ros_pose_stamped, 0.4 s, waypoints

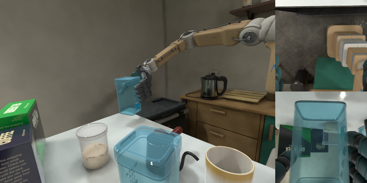R 499 -632 1042, 85 28 -44, -31 95 0, 90, tips 0 -62 181, 43 54 184, 14 54 184, -14 54 184, -43 54 184. L 283 336 1274, 0 0 -100, 0 -100 0, 156, tips 0 97 180, 43 -93 183, 14 -93 183, -14 -93 183, -43 -93 183. Camera 928 -54 1211, -62 -75 -23, -76 64 -7
right_pose: {position: {x: 0.4988, y: -0.6318, z: 1.0415}, orientation: {x: -0.132, y: 0.839, z: 0.082, w: 0.522}}
right_gripper: {position: 0.0897}
right_thumb: {thumb_x: 0.0000, thumb_y: -0.0618, thumb_z: 0.1805}
right_index: {index_x: 0.0427, index_y: 0.0537, index_z: 0.1838}
right_middle: {middle_x: 0.0142, middle_y: 0.0537, middle_z: 0.1838}
right_ring: {ring_x: -0.0142, ring_y: 0.0537, ring_z: 0.1838}
right_little: {little_x: -0.0427, little_y: 0.0537, little_z: 0.1838}
left_pose: {position: {x: 0.2831, y: 0.3364, z: 1.2738}, orientation: {x: -1.000, y: 0.000, z: 0.001, w: 0.001}}
left_gripper: {position: 0.1564}
left_thumb: {thumb_x: 0.0000, thumb_y: 0.0966, thumb_z: 0.1802}
left_index: {index_x: 0.0427, index_y: -0.0934, index_z: 0.1834}
left_middle: {middle_x: 0.0142, middle_y: -0.0934, middle_z: 0.1834}
left_ring: {ring_x: -0.0142, ring_y: -0.0934, ring_z: 0.1834}
left_little: {little_x: -0.0427, little_y: -0.0934, little_z: 0.1834}

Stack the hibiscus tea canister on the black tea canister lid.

right_pose: {position: {x: 0.6148, y: -0.5777, z: 1.1378}, orientation: {x: -0.134, y: 0.837, z: 0.082, w: 0.524}}
right_gripper: {position: 0.0751}
right_thumb: {thumb_x: 0.0000, thumb_y: -0.0513, thumb_z: 0.1807}
right_index: {index_x: 0.0427, index_y: 0.0490, index_z: 0.1838}
right_middle: {middle_x: 0.0142, middle_y: 0.0501, middle_z: 0.1838}
right_ring: {ring_x: -0.0142, ring_y: 0.0502, ring_z: 0.1838}
right_little: {little_x: -0.0427, little_y: 0.0502, little_z: 0.1838}
left_pose: {position: {x: 0.2834, y: 0.3365, z: 1.2737}, orientation: {x: -1.000, y: 0.000, z: 0.001, w: 0.001}}
